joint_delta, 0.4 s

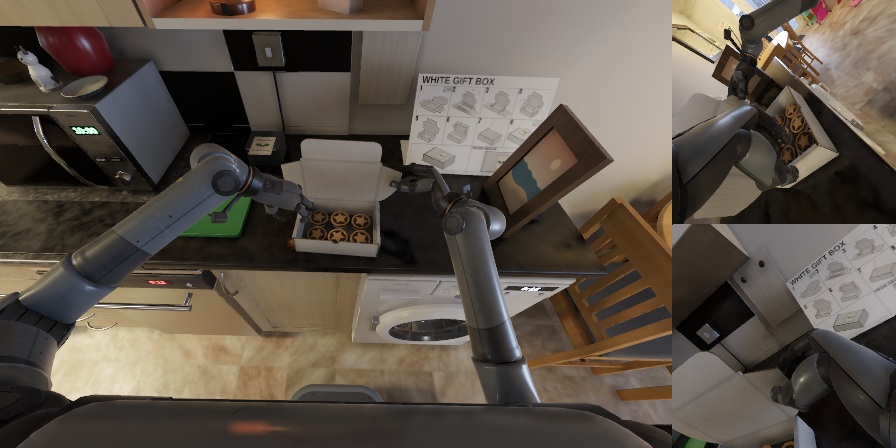R joints -1 12 -4 117 42 -42 53, 606 -151 157, 38 88 -28, 92 -39 1, 22, tips 17 27 124, 25 67 124, 6 65 125, -13 41 66. L joints 25 53 -29 120 78 -66 -46, 521 116 106, 25 -6 -97, 0 100 -6, 33, tips 17 -22 124, 26 -72 125, 6 -71 124, -13 -41 67. Torso joints 756. Base. Head 1 52. Camera 125 1 589, 61 1 -79, 1 -100 0

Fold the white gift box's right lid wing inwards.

R501499499500498500500487t500506500i500494500m500490500r500500500 L495482474473488522428501t500500500i500500500m500499500r500500500 B500500500
